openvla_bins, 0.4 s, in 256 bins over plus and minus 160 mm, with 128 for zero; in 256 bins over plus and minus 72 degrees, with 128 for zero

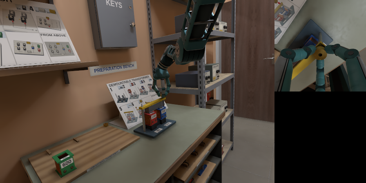R 148 16 898, 11 98 19, 86 1 -52, 23, tips 0 -20 152, 17 10 152, -18 10 152. Base. Camera 1203, -11 -97 -20

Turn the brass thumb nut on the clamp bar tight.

127 128 128 135 194 142 13 128 133 124 123 125 123 133 125 123 128 128 128
